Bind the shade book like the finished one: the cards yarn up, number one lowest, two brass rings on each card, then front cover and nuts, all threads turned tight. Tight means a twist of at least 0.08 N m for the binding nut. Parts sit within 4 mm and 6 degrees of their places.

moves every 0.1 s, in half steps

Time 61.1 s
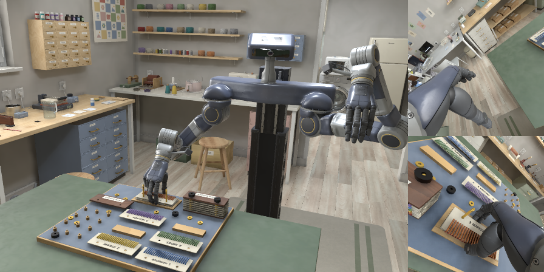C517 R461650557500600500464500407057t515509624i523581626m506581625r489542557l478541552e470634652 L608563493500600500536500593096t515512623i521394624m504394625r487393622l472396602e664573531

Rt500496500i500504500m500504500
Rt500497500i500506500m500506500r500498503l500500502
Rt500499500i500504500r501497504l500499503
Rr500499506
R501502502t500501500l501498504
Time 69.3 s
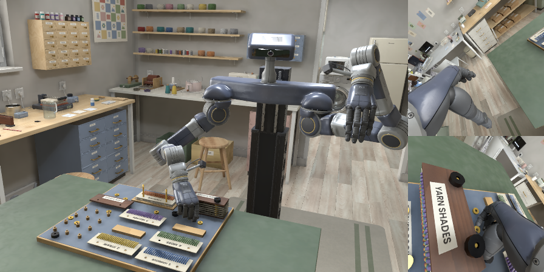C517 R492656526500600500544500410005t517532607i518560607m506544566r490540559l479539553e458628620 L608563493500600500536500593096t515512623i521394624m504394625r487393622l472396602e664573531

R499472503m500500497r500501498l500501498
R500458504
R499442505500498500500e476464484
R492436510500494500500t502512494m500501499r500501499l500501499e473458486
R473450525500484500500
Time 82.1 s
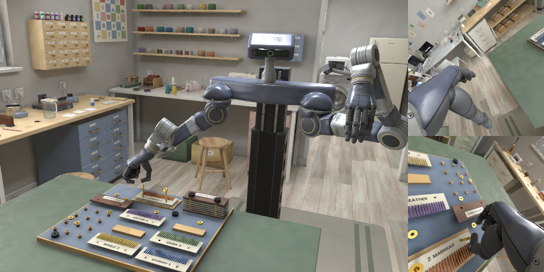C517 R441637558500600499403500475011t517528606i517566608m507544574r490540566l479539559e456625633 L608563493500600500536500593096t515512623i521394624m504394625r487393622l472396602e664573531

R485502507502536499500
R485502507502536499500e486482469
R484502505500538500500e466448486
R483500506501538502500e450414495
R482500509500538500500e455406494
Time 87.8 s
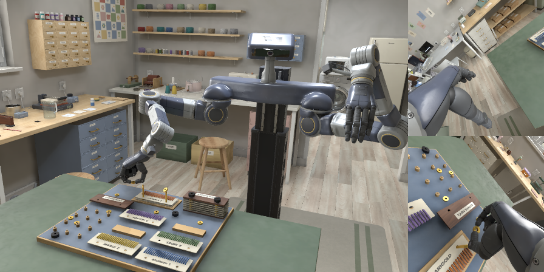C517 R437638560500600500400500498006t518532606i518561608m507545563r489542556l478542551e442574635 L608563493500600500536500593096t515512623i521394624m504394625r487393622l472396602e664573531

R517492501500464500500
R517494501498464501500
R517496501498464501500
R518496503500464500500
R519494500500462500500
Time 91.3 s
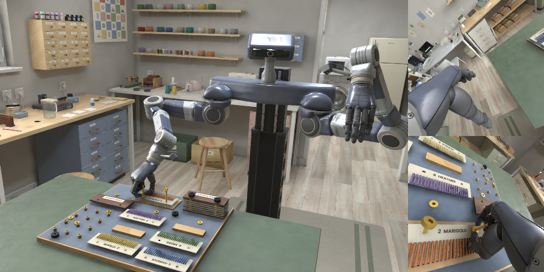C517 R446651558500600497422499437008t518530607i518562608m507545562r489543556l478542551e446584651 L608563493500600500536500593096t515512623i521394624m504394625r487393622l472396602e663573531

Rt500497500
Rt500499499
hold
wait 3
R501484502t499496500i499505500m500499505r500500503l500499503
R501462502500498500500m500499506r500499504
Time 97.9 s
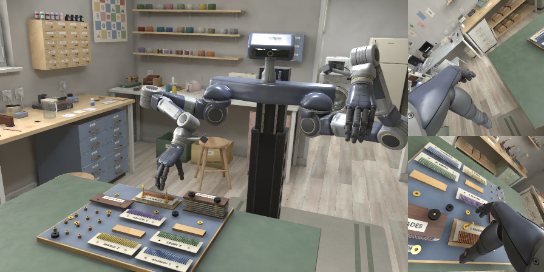C517 R473633554500600500438500422096t517488623i523605624m506603626r490540566l479539559e444569638 L608563493500600500536500593096t515512623i521394624m504394625r487393622l472396602e664573531

hold
hold
Rt500499500
R500500500t500509501i500496501m500496500
R496492489500498500500t500517501i500488501m500488500
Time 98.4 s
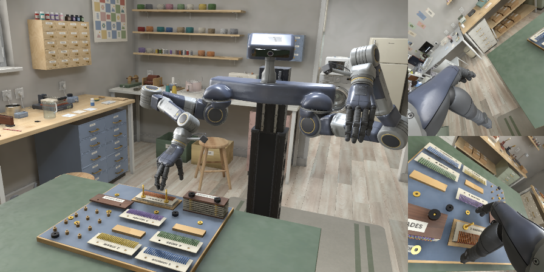C517 R473633554500600500438500422096t515493624i524603625m506604625r490540566l479539559e444569638 L608563493500600500536500593096t515512623i521394624m504394625r487393622l472396602e664573531

R486486473500496500500i500487501m500488500
R475494447500494500500t500505500i500488500m500488500e496490470
R465506423498490501500t500503500i500496500m500495500e495500452
R458514411498490501500i500496500m500495500e494512443
R457516409500490500500t500507500i500499500m500499500e497518437
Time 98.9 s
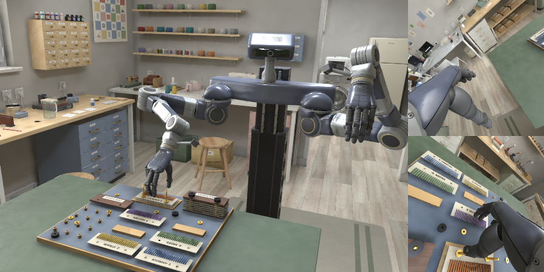C517 R464633535500600500444500417069t515505624i524590625m506590625r490540566l479539559e442569628 L608563493500600500536500593096t515512623i521394624m504394625r487393622l472396602e664573531

R457518409500490500500t500501500i500498500m500498500e498518438
R457518409498490501500e501522439
R457516409498490501500e504524437
R457518409498490501500i500499500m500499500e509518434
R457518409497488499500e514518433
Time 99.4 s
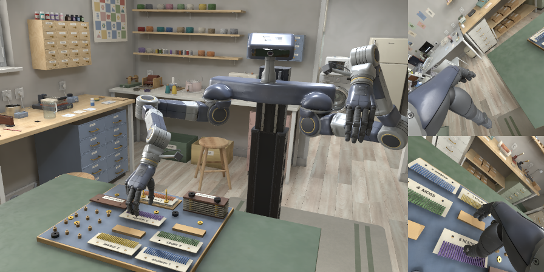C517 R452637510500600501453501412067t515506624i524588625m506588625r490540566l479539559e443575611 L608563493500600500536500593096t515512623i521394624m504394625r487393622l472396602e664573531

R457518409498488501500
R459516408498490501500
R460516410498490501500
R461518416498490501500e537526422
R467518429498492501500e540522427
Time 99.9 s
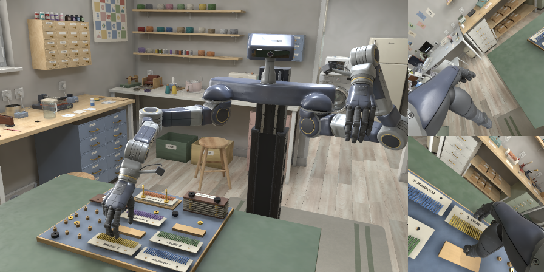C517 R441641485500600501462501408067t515506624i524588625m506588625r490540566l479539559e450583590 L608563493500600500536500593096t515512623i521394624m504394625r487393622l472396602e664573531

R478518455e531518454
R490520480498498501500
hold
R498504501
hold
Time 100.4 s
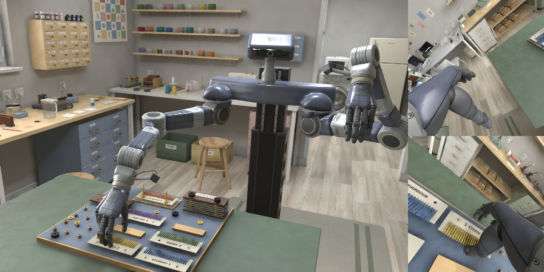C517 R438644481500600500463500407067t515506624i524588625m506588625r490540566l479539559e454586584 L608563493500600500536500593096t515512623i521394624m504394625r487393622l472396602e664573531

hold
R504512502
R504524502
R502526503
R499522503
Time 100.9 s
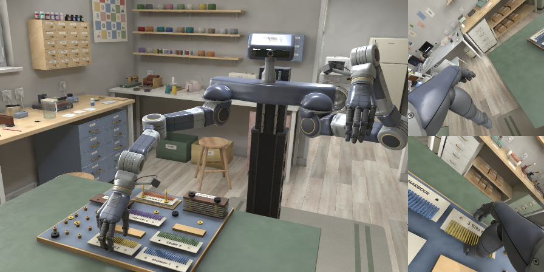C517 R439649481500600500463500407067t515506624i524588625m506588625r490540566l479539559e455588583 L608563493500600500536500593096t515512623i521394624m504394625r487393622l472396602e664573531

R501518502
R501512502
hold
hold
Rt500504500i500496500m500496500
Rt500505500i500495500m500495500
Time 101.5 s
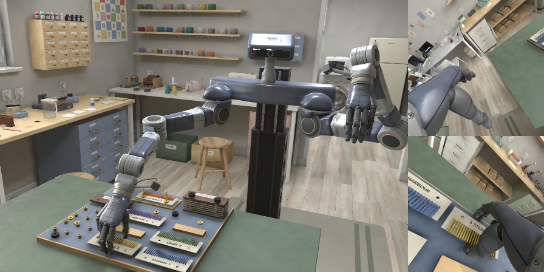C517 R439651481500600500463500407066t515506624i524587625m506587625r490540566l479539559e455590583 L608563493500600500536500593096t515512623i521394624m504394625r487393622l472396602e664573531

Rt500505500i500495500m500495500
Rt500505500i500495500m500495500
Rt500503500i500499500m500499500
Rt500507500i500497500m500497500r500500497l500500498
hold
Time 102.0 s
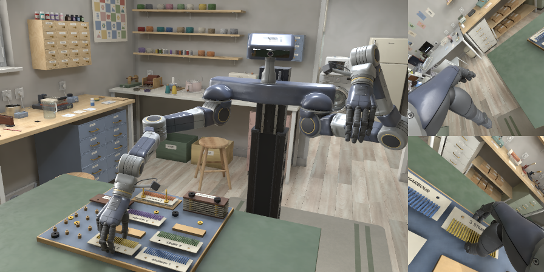C517 R439651481500600500463500407055t515512624i524582625m506582625r490541565l479539558e455590583 L608563493500600500536500593096t515512623i521394624m504394625r487393622l472396602e664573531

Rt500508500i500496500m500496500r500500497l501500497
Rm500496499r500500497
Ri500496500l501501498
Rm500496499r500500497l500500498
hold
R501494502r500501497l500500498
R502486503
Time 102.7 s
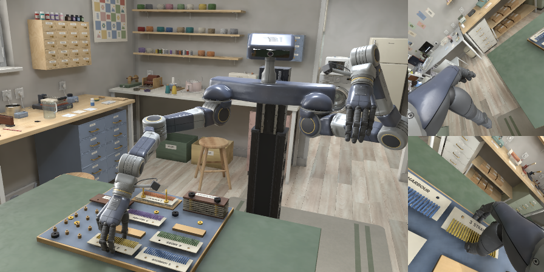C517 R439650481500600500463500407054t515512625i524581626m506581625r490540560l479540554e455590583 L608563493500600500536500593096t515512623i521394624m504394625r487393622l472396602e664573531

R502478508
R504476519r500501499l500501499
R512476547e471474545
R520478576e459468571
R526478598e457472588
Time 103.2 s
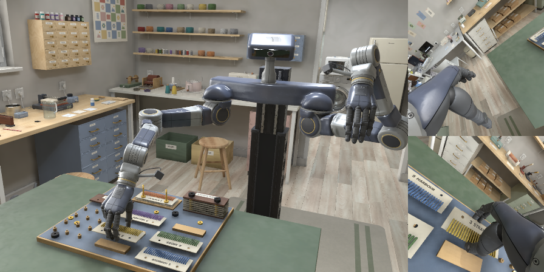C517 R441644490499600500463499407054t515512625i524581626m506581625r490542558l478541553e449584593 L608563493500600500536500593096t515512623i521394624m504394625r487393622l472396602e664573531

R528480609e462474595
R528480609e472472594
R530482608e480472596
R533482609502498499500e488472596
R531482610e494476599
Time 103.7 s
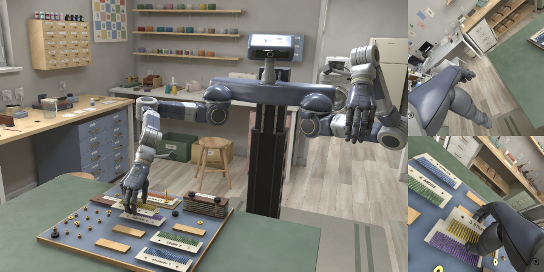C517 R450638519499600499463499407054t515512625i524581626m506581625r490542558l478541553e442577621 L608563493500600501536500593096t515512623i521394624m504394625r487393622l472396602e663573531

R530480608e502476597
R529482604e509478593
R523484582e511486573
R516490558t501508499r500501499e510490552
R509498530e507490526
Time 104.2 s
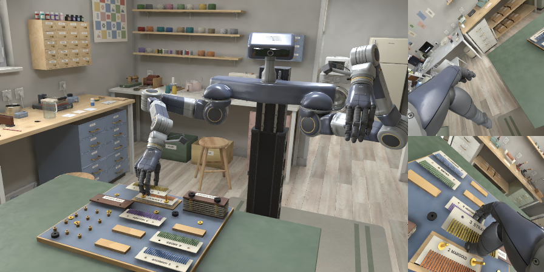C517 R456633543499600499464499407054t515512625i524581626m506581625r490542558l478541553e444573643 L608562493500600500536500593096t515512623i521394624m504394625r487393622l472396602e664573531

R503500510
hold
hold
R505502513
R510504529
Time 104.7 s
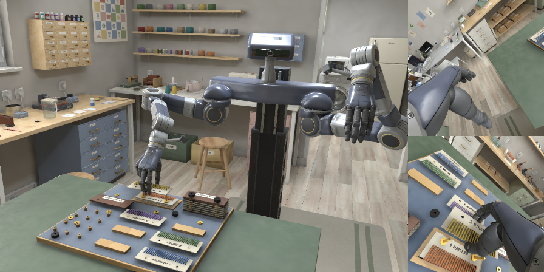C517 R457633544500600500464500407054t516512624i524581626m506581625r490543557l478541552e444573645 L608563493500600500536500593096t515512623i521394624m504394625r487393622l472396602e664573531

R515504545
R520506553
R520506549e517492544
R514506536
R506508517
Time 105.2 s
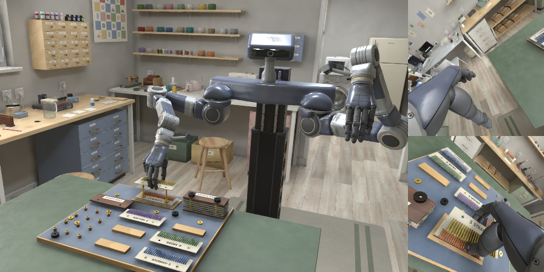C517 R461634556500600500464499407054t516512624i524581626m506581625r490543557l478541552e448573656 L608563493500600500536500593096t515512623i521394624m504394625r487393622l472396602e664573531

R503510505
R501512502
R501510502
R500506500
R500504500
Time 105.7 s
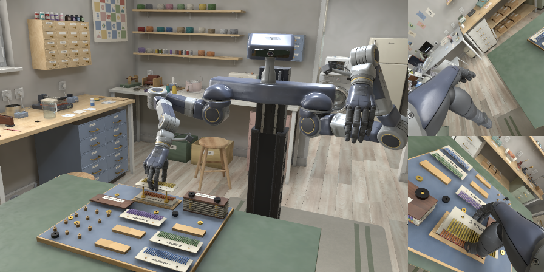C517 R462636556500600500464500407054t516512624i524581626m506581625r490543557l478541552e448574656 L608563493500600500536500593096t515512623i521394624m504394625r487393622l472396602e664573531

R501504502
R504504502
R502504503
R500504504
hold
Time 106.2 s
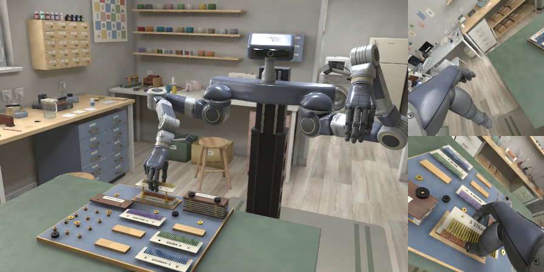C517 R462637557500600500464500407054t516512624i524582626m506581625r490543557l478541552e448575656 L608563493500600500536500593096t515512623i521394624m504394625r487393622l472396602e664573531

R498504501
R500506500
R501506502
hold
R501502502
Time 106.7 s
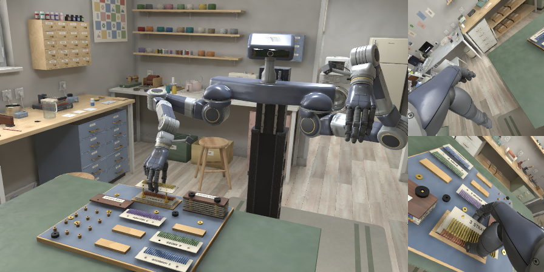C517 R462638557500600500464500407054t516512624i524582626m506581625r490543557l478541552e448575656 L608563493500600500536500593096t515512623i521394624m504394625r487393622l472396602e664573531

hold
hold
R501506502
R501510502
R500508500
hold
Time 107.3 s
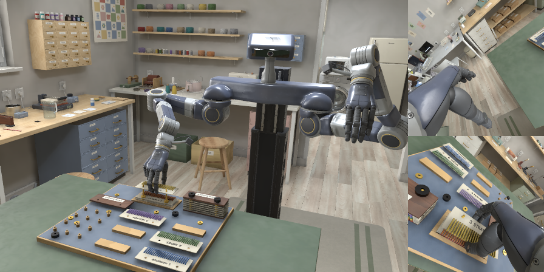C517 R461639556500600500464500407054t516512624i524582626m506581625r490543557l478541552e448576656 L608563493500600500536500593096t515512623i521394624m504394625r487393622l472396602e664573531

R503502501
hold
R504502502
hold
R502502503i499496500
R500502504
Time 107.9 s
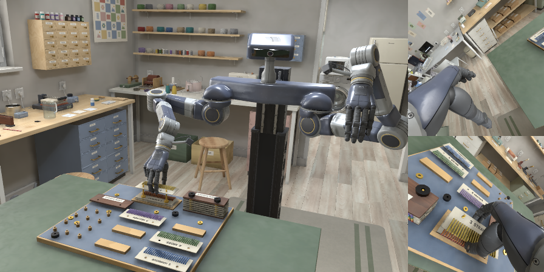C517 R462639557500600500464500407054t516512624i524582626m506582625r490543557l478541552e448576656 L608563493500600500536500593096t515512623i521394624m504394625r487393622l472396602e664573531

hold
R499504503
R498504501
hold
R500502500
R503504501
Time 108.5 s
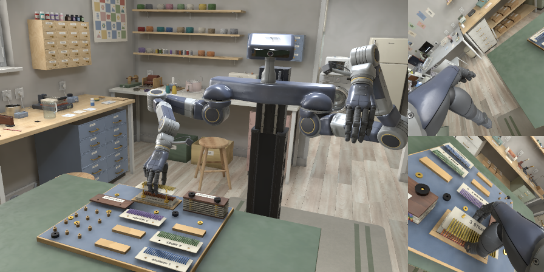C517 R461640557500600500464500407054t516512624i523582626m506582625r490543557l478541552e448577656 L608563493500600500536500593096t515512623i521394624m504394625r487393622l472396602e664573531

hold
hold
hold
R501516502
R501532502
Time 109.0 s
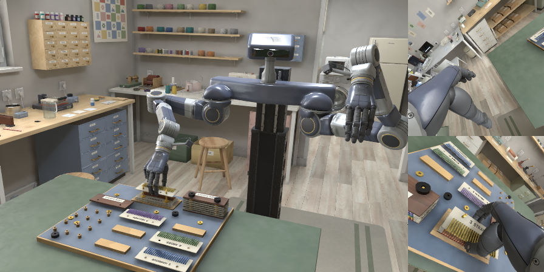C517 R462642557500600500464500407054t516512624i523582626m506582625r490543557l478541552e448578656 L608563493500600500536500593096t515512623i521394624m504394625r487393622l472396602e664573531

R500536500e496518498
R500534500t500505500i500497500m500497500e497514495 Le496496498
R501522502t500502500i500499500m500499500
Rt500499500i500501500m500501500
Rt500498500i500502500m500502500
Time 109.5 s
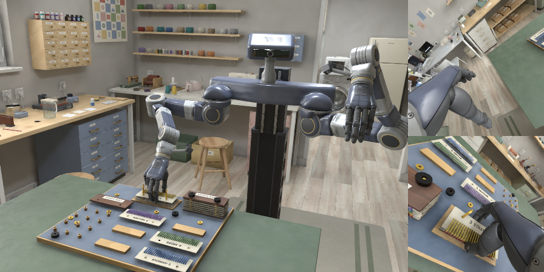C517 R462648556500600500464500407057t516511624i523583626m506583625r490543557l478541552e448582655 L608563493500600500536500593096t515512623i521394624m504394625r487393622l472396602e663573531

Rt500497500i500504500m500504500
Rt500496500i500505500m500505500
Rt500496500i500503500r500499502l501499502
Rm500502500r500497504l501498503
Rr500497504l501499506
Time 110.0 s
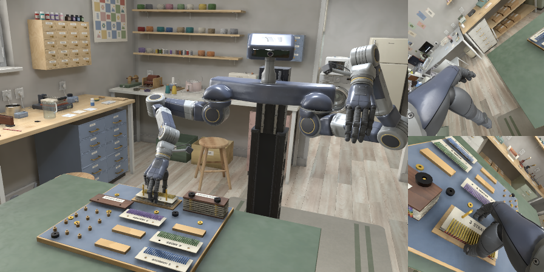C517 R462648556500600500464500407066t516507624i523587626m506588625r490541560l479539555e448582655 L608563493500600500536500593096t515512623i521394624m504394625r487393622l472396602e663573531

Rr500497504
Rr500500502l500500503
Rr500500502l500500502
Rr500500502
R501500502i500501500r500500502
R501488502
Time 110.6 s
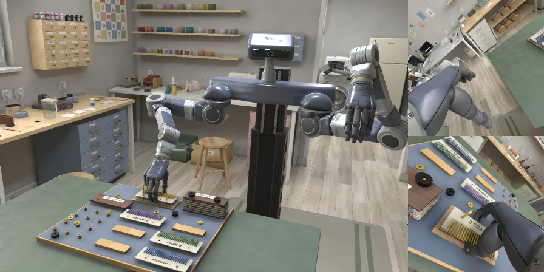C517 R462647556500600500464500407066t516506624i523587626m506588625r490539565l479539560e448582655 L608563493500600500536500593096t515512623i521394624m504394625r487393622l472396602e663573531

R501472502r500501501
R499452503t499500500r500501501
R501438502
R501444502e505454501
R501462502e504464500
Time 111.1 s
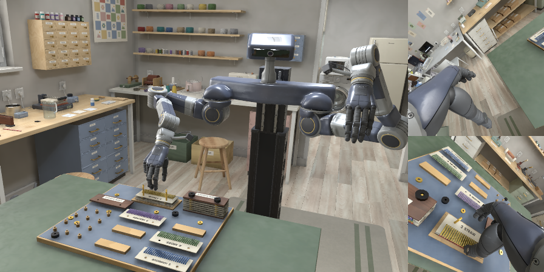C517 R462633557500600500464500407067t515506624i523588626m506588625r490540566l479539560e449573656 L608563493500600500536500593096t515512623i521394624m504394625r487393622l472396602e663573531

R501482502
hold
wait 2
Rt500499500i500501500m500499500
Rt500495500i498506500m499488496
Rt500489500i495512500m499466480
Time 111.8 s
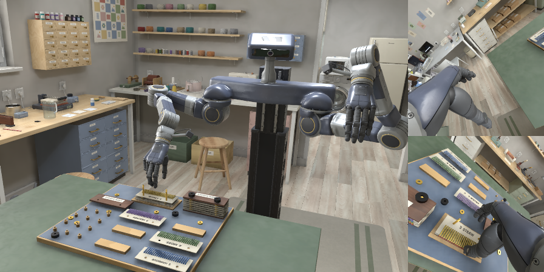C517 R462632557500600500464500407067t515503625i522592626m506580623r490540566l479539560e449571657 L608563493500600500536500593096t515512623i521394624m504394625r487393622l472396602e663573531

Rt500486499i494512499m499461462
Rt500487499i494511498m500471459
Ri498506498m500490472
Rt501496499i498504498m501497489
Rm501499494
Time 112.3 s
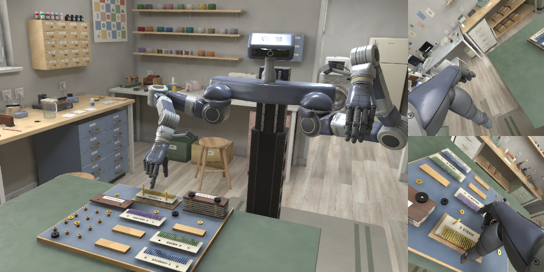C517 R462632557500600500464500407071t515488623i516605624m506544579r490540566l479539560e449571657 L608563493500600500536500593096t515512623i521394624m504394625r487393622l472396602e663573531

Ri499501500m501499496
Ri499499501
Ri500499501
Ri500499500
R510502494500498500500t500514501i500493501
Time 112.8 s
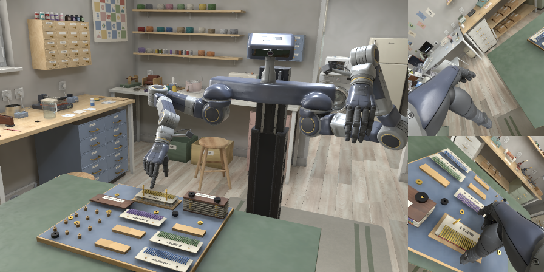C517 R462632556500600500464500407070t515488623i515603625m506544575r490540566l479539560e449571657 L608563493500600500536500593096t515512623i521394624m504394625r487393622l472396602e663573531

R523504479500494500500t500516500i500488501
R544508460500488500500t500515497i500490500
R565510440500482500500t500511491i500494499e471504413
R576510429500476500500t500512484i499492489e474502394
R579512425500476500500t500510486i500489483e482504387
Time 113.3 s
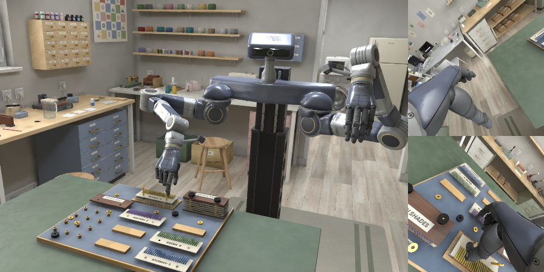C517 R477634541500600500479500402037t516513612i515585621m506544575r490540566l479539560e443572638 L608563493500600500536500593096t515512623i521394624m504394625r487393622l472396602e663573531

R580512427500476500500t501512491i501489484e492506386
R580510427497476499500t501511497i502491491e501512390
R579510429497476499500t501507499i502490497e511510393
R574512432500478500500t500502499i501493499
R557524447500482500500i500495500
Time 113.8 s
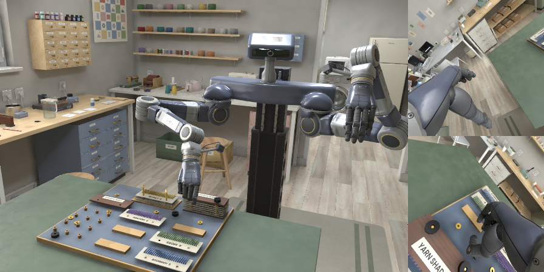C517 R498637521500600501501501400018t517524606i517570608m506544575r490540566l479539560e444575608 L608563493500600500536500593096t515512623i521394624m504394625r487393622l472396602e663573531

R534544471497490499500t500499500i500497500
R513554490497496499500t500500501
R503554501t500503500e502526492 Le496496498
R502540503t500502499i500497499m500500499l500500499
R499518503t500503500i500499500l500499500
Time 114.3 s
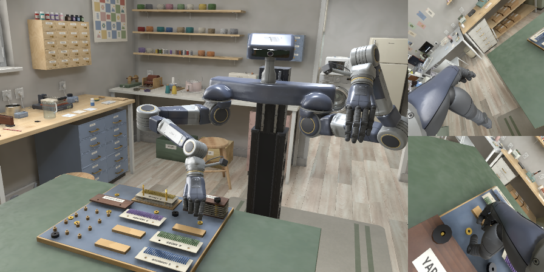C517 R501649519500600500504500400015t517525606i517567607m506544574r490540566l479539559e445583601 L608563493500600500536500593096t515512623i521394624m504394625r487393622l472396602e663573531

Rt500501500i500498500
R499502503500500500500i500501500
Ri500501500
R501508502l500501500
R505522501
R507530500
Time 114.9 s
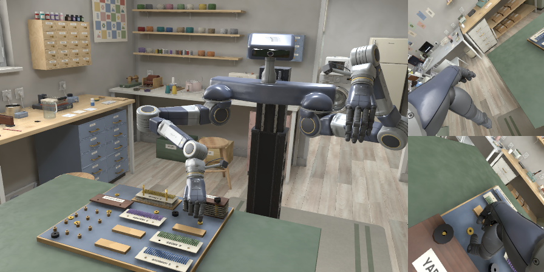C517 R501651519500600500504500400014t517526606i517567607m506544574r490540566l478539560e446585601 L608563493500600500536500593096t515512623i521394624m504394625r487393622l472396602e663573531

R504528500
R501524502
R500520504
R499514503
hold
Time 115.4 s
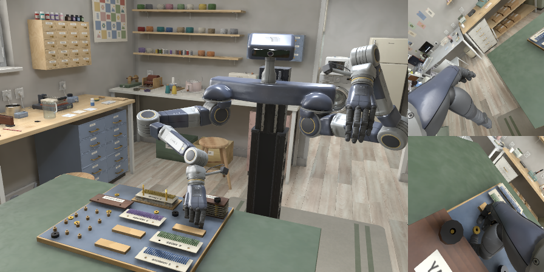C517 R502657518500600500504500400014t517526606i517567607m506544574r490540566l478539560e446590600 L608563493500600500536500593096t515512623i521394624m504394625r487393622l472396602e663573531

hold
Rt501504500i500497501
Rt501505500i500496501
hold
Ri500496501
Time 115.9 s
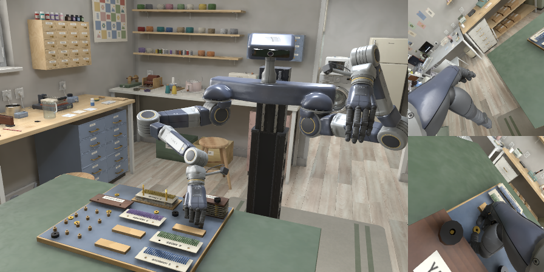C517 R502657518500600499504499400008t518530606i518564607m506544574r490540566l478539560e446590600 L608563493500600500536500593096t515512623i521394624m504394625r487393622l472396602e663573531

Ri500496501
Rt500502501i501496501
Rt500502500i501496500
Rt500503500i501495500
Rt500501499i500498499
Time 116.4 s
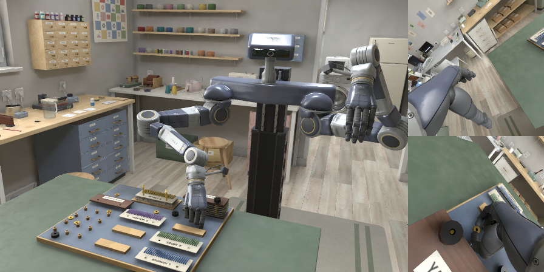C517 R502657518500600499504499400005t518532607i519560608m506544574r490540566l478539560e446590600 L608563493500600500536500593096t515512623i521394624m504394625r487393622l472396602e663573531

Rt501505497i501495497m500500498r500500498l501500498
Rt501510495i501491495m500500497r500500497
Rm500500497l501500497
Rt501511495i502489495m500500497r500500497
Rm500500497r500500497l500500498
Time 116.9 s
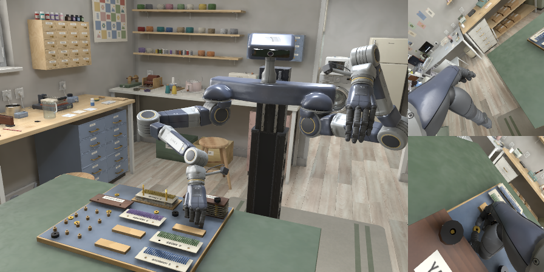C517 R502657518500600500504499400004t518533606i518560607m506544570r490540562l479539556e446590600 L608563493500600500536500593096t515512623i521394624m504394625r487393622l472396602e663573531

Rm500500497l500500498
Rm500500497r500500497l500500498
hold
Rm500500497r500501497l500501498
R500498504
R500488504
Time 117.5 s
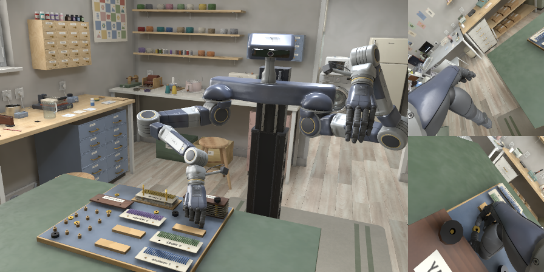C517 R502656518500600500504500400004t518533606i519560607m507544565r491541558l479540553e446589600 L608563493500600500536500593096t515512623i521394624m504394625r487393622l472396602e663573531

R501472502m500501498r499501498l500501498e497472499
R499460503e497460499
R498446504
R492436510500498500500r500502499l500501499
R475450524500496500500
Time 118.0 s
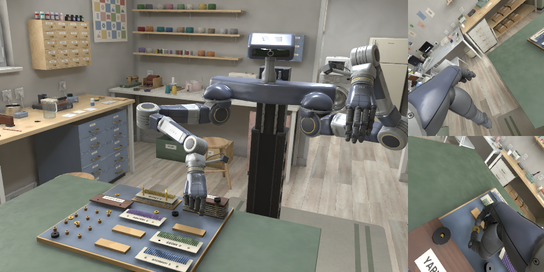C517 R501644519500600500505500400005t518533607i519560607m507545563r490542556l478542551e445580602 L608563493500600500536500593096t515512623i521394624m504394625r487393622l472396602e663573531

R455470541500494500500
R441482557500490500500e482474590
R430488565500488500500e489476602
R426490568500488500500e497484607
R428488567500488500500e504492607
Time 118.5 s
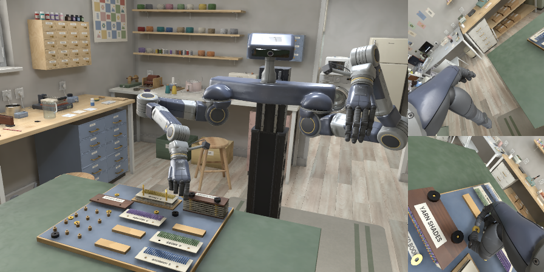C517 R485638534500600500514500401005t518533607i519560607m507545563r490543556l478542551e442575627 L608563493500600500536500593096t515512623i521394624m504394625r487393622l472396602e663573531

R427488565500488500500e511500603
R432490562502490499500e514508594
R448492550502492499500e515510563
R466496532500494500500e511506542
R484500516e506506517
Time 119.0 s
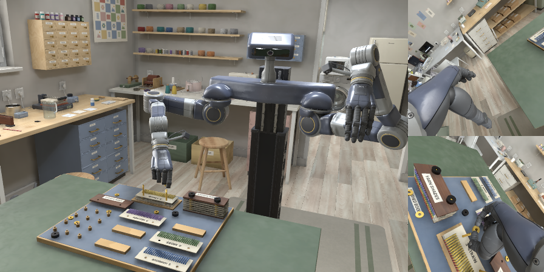C517 R469635548501600499521499402005t518533607i519560607m507545563r490543556l478542551e445577649 L608563493500600500536500593096t515512623i521394624m504394625r487393622l472396602e663573531

R496500505501498502500e500498504
hold
hold
R506512506498500497500
R511522510497500495500
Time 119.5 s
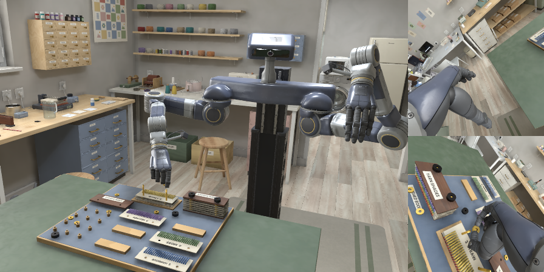C517 R469636549501600499522499403005t518533607i519560607m507545563r490543556l478542551e446578651 L608563493500600500536500593096t515512623i521394624m504394625r487393622l472396602e663573531

R507520508
R504514502
R500510500
R499508498
R499508498
